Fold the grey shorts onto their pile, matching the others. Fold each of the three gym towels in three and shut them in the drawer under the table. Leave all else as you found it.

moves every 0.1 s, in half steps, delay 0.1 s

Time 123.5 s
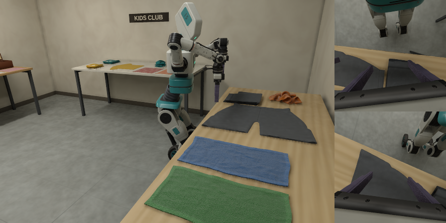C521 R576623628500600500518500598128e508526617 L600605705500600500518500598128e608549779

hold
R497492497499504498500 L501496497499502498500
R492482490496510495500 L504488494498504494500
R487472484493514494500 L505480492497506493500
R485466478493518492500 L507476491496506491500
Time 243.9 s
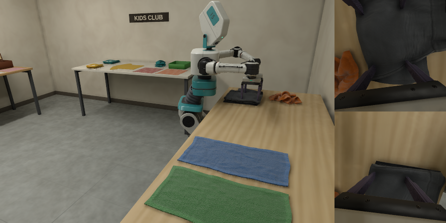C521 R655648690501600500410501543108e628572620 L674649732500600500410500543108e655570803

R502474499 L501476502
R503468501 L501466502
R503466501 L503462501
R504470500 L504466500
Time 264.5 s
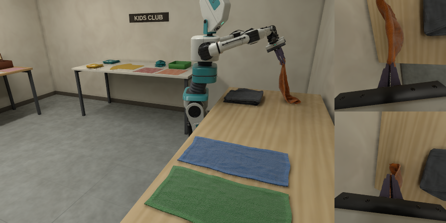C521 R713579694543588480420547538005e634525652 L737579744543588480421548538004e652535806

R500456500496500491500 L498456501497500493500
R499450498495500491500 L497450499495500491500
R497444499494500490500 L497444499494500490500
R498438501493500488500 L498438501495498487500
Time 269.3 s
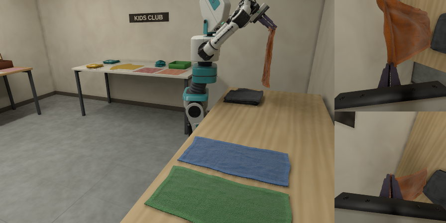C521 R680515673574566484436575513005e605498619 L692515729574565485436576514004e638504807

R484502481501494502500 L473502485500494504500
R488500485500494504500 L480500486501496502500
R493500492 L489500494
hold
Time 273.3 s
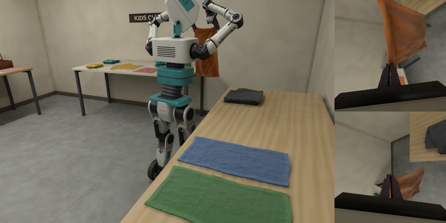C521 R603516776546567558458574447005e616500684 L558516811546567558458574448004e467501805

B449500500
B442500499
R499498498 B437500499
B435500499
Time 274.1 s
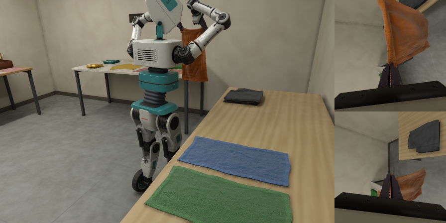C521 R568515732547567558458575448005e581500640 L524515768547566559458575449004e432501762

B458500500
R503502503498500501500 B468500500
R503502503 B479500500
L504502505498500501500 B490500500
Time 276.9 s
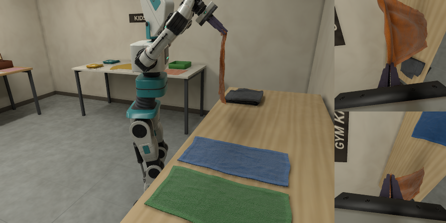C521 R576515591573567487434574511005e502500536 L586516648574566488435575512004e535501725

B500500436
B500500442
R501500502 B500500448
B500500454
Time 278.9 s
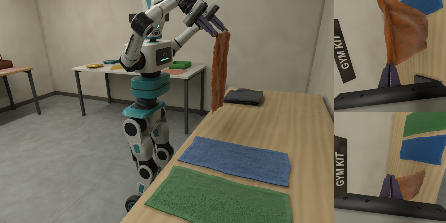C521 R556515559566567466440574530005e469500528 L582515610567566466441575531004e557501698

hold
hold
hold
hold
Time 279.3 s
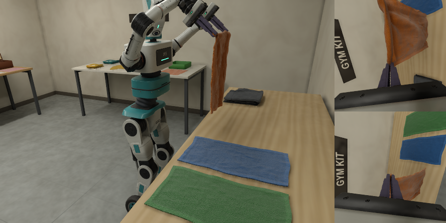C521 R556515559566567466440574530005e469500528 L582515610567566466441575531004e557501698

hold
hold
hold
hold
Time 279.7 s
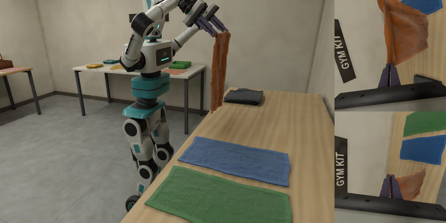C521 R556515559566567466440574530005e469500528 L582515610567566466441575531004e557501698

hold
hold
hold
hold
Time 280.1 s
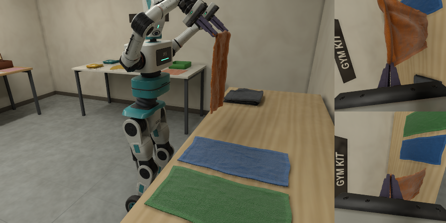C521 R556515559566567466440574530005e469500528 L582515610567566466441575531004e557501698

hold
hold
hold
hold
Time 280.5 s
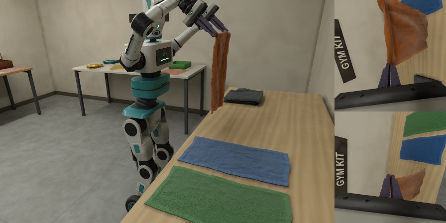C521 R556515559566567466440574530005e469500528 L582515610567566466441575531004e557501698

hold
hold
hold
R488510507504498500500 L488510507503498503500
R477520513507496502500 L473522515504496505500
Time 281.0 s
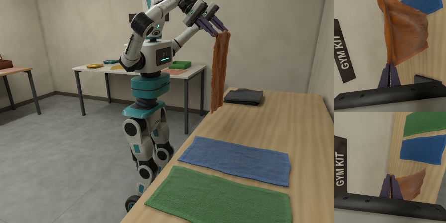C521 R556516559566567466440574530005e469500528 L582516610567567466441575531004e557501698

R472526515506498504500 L468526517504498505500
R472528517505500507500 L470528518505498507500
R475530518503500507500 L473530519503498507500
R474530516503498507500 L472530517503500507500e494496517
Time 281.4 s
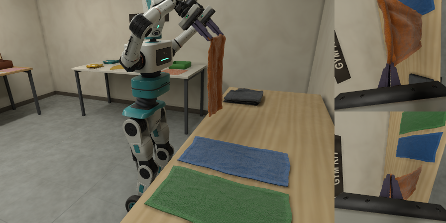C521 R550521563564570470437571532005e467502526 L576521614565570470437571532004e557501699

R473530515503498507500 L472530517503500507500e487490522
R475530514503500507500 L472530515503500507500e492494518
R478534515503500507500 L476532516503500507500e500502511
R482534514503500507500 L480534514504500509500e503506507
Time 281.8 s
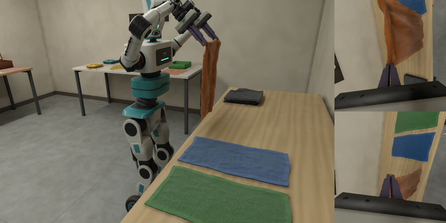C521 R544529566560574471433567533005e467503525 L569529618561574471434567533004e555501704

R483534511503500507500 L481536512504498509500
R485534510503500507500 L482536509503498507500
R488534507503498507500 L486534508503500507500
R490536506504500509500 L488534509503500507500
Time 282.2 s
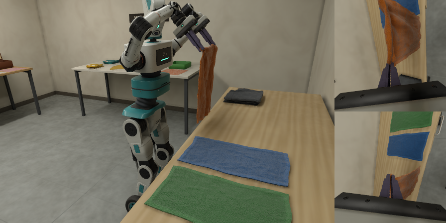C521 R541536569557577473430563533005e467504524 L566536620557577473430563534004e556502705

R493536505504500509500 L493534505503500507500
R497534503503500507500 L497536503503500507500
R504534499503500507500e502508495 L502534499503500507500
R509534496503500507500 L509532495503500507500
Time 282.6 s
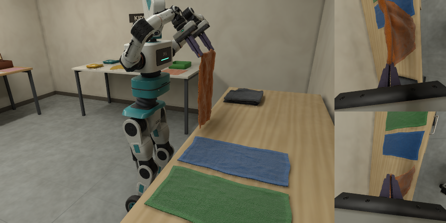C521 R540543569553581475427558535005e469507523 L564544621553581475427559535004e558505705

R512532493504500505500 L514534492503500507500
R518534491504500505500 L519534493502500506500
R520534490502500506500 L519534493502500506500
R521532492502500506500 L520532490502500506500
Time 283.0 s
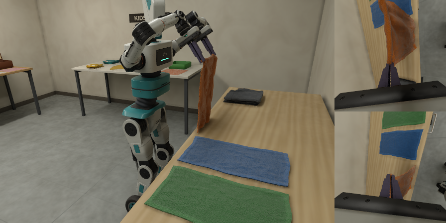C521 R543551568549584477424554536005e470510522 L568551619549584477424554536004e561508704

R521532492503500507500 L520534490503500507500
R522534489503500507500 L522534489503500507500
R524534489504500505500 L524534491502500506500
R524534489505500507500 L526534490502500506500
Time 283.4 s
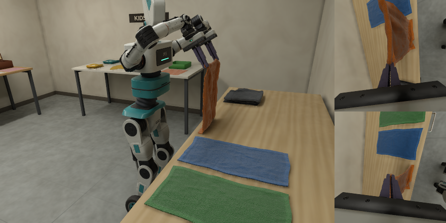C521 R548558566545587478422550537005e474513521 L572558617545587479421550537004e563512703

R525534488503500507500 L525532488503500507500e507512491
R527534487503500507500 L525532488505500507500
R527532487503500507500 L527532487505500507500
R527530487504500505500 L529534487503500507500
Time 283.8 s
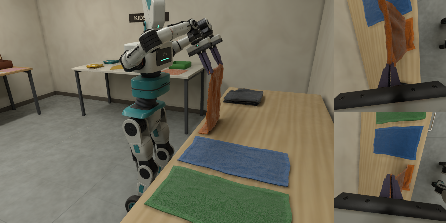C521 R554566563540590481419544539005e477518520 L578566615540590481419545538004e565515701

R529532487504500505500 L531532486502500506500
R531532486503500507500e517510506 L529530487502500506500
R531530486503500507500 L529530487503500507500e512524487
R531528486502500506500 L531530486503500507500e512526482
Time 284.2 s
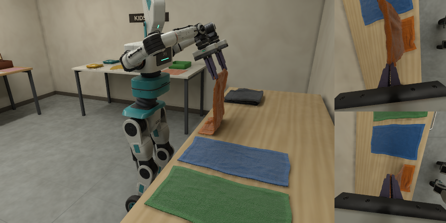C521 R560573560535592483417539540005e481521521 L584573611536592483417539539004e568519697

R531528486502500506500 L531528486502500506500
R531526486502500506500 L531528486502500506500
R529526487504500505500 L529526487502500506500
R529526487504500505500 L529526487502500506500
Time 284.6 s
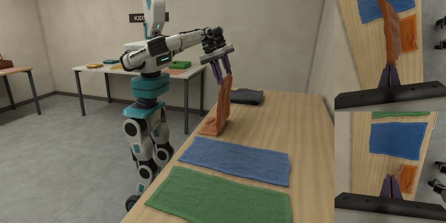C521 R568579556531594485415534540005e486525523 L592580608530594486415534540004e570525692

R529526487503500507500 L531524486502500506500
R529524487502500506500 L529524487502500506500
R527522487502500506500 L527522487502500506500
R527520487502500506500 L527520487502500506500
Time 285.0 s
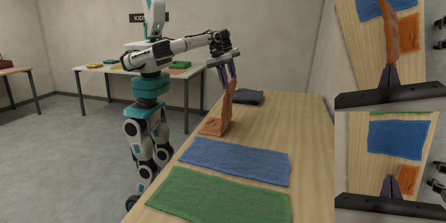C521 R573584553527596487414529541005e490528525 L598584605527596487413530540004e571528689

R526518490 L525518488501500504500
R524518491501500504500 L524518489501500504500
R514510492 L515510494
hold
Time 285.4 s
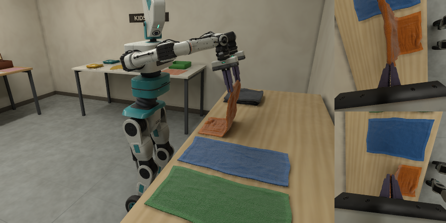C521 R579588551523597489413525541005e495531529 L603588603523597489412526541004e572530683

L498500501
hold
hold
hold
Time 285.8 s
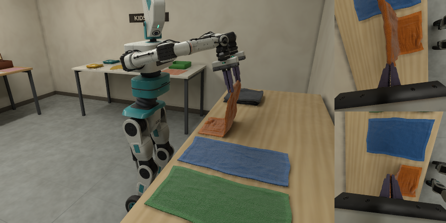C521 R579588551523597488413526541005e495531528 L603588603524596488413526541004e572531684

hold
hold
hold
hold
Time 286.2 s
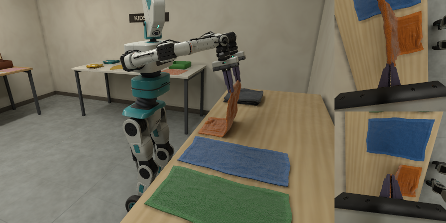C521 R579588551523597488413526541005e495531528 L603588603524597488413526541004e572531684

hold
hold
hold
hold
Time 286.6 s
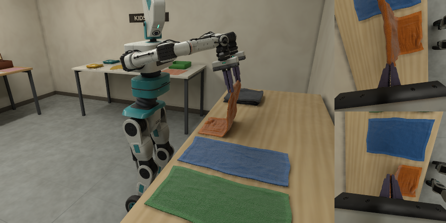C521 R579588551523597488413526541005e495531528 L603588603524596488413526541004e572531684

hold
hold
hold
hold
hold
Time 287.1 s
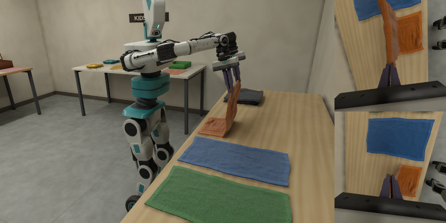C521 R579588551523597488413526541005e495531528 L603588603524596488413526541004e572531684

hold
hold
hold
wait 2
R495500504503500501500 L494500502503500501500
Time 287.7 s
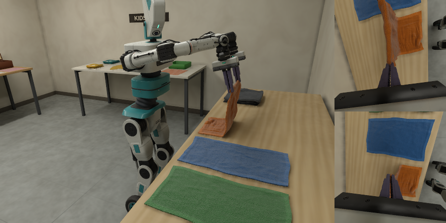C521 R579588551523597488413526541005e495531528 L603588603524596488413526541004e572531684

R490500506 L489500504503500503500
R485502506501498502500 L487502505
R485502506501500504500 L486502508501500502500
R484502508 L484504508501500504500
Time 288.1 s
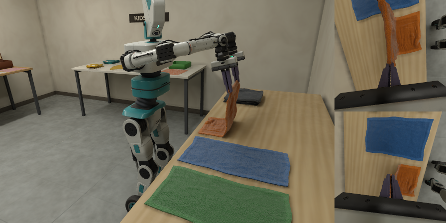C521 R577589552523597490412525541005e494531527 L601589604522597490412525541004e572530684

R484504508501500504500 L484504508
R481508507 L482506509501500504500
R480510510501500504500e492494495 L480510510501500504500
R478514511502500506500e492496495 L478514509502500506500
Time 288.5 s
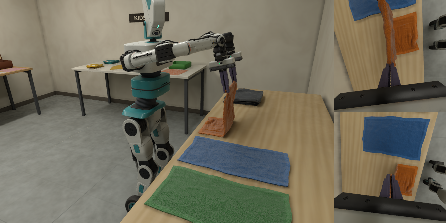C521 R573590554521597490412523542005e492531526 L597590606520597491412523542004e572531686

R476518511 L476518509
R476524509504500505500 L476524511503500503500
R476524511 L475526512504500505500
R475524512502500506500 L475526512502500506500
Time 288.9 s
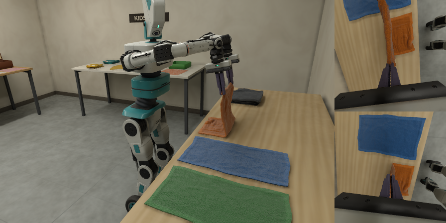C521 R568594556518598492411519542005e490532524 L592594608518598492411520542003e572533688

R473524513 L475524512502500506500
R473526513502500506500 L475524512
R475526512502500506500 L475526512502500506500
R475526512502500506500 L475526512502500506500
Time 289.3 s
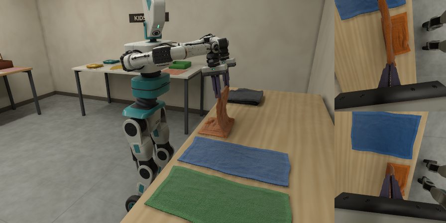C521 R562600559515599493411516542005e489535522 L586600610515599494411516542003e573535690

R475526512502500506500 L473526513502500506500
R472526511504500505500 L473526513502500506500
R472526511504500505500 L473528513502500506500
R473528513502500506500 L475528512502500506500
